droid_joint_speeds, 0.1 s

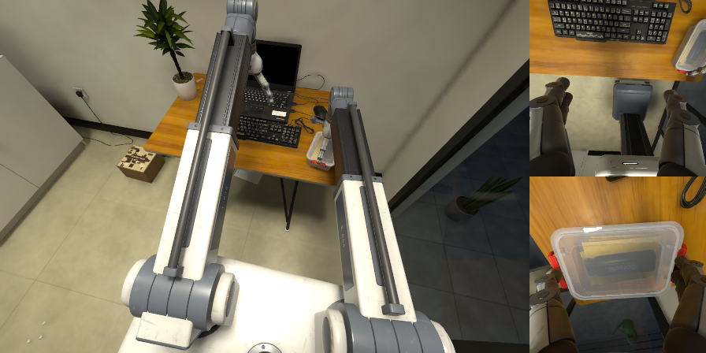R joints -8 87 229 -1 -86 19, 695 -86 64, 1 -1 -100, 98 -20 2, 126, tips 0 -86 139, 12 83 140, -12 83 141. L joints 4 109 202 0 -109 86, 635 211 304, 0 0 -100, 0 -100 0, 126, tips 0 75 145, 12 -74 147, -12 -74 147. Torso joints 584. Camera 28 16 791, 53 12 -84, 22 -97 0

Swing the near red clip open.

[0.00, 0.00, 0.000, 0.00, 0.00, 0.00, 0.22, 0.000, -0.011, 0.003, 0.000, 0.012, 0.001, 0.000, 0.000, 0.000, 0.00, 0.00, 0.000, 0.00, 0.00, 0.00, 0.00, 0.000, 0.000, 0.000, 0.000, 0.000, 0.000, 0.000, 0.000, 0.000, 0.000]
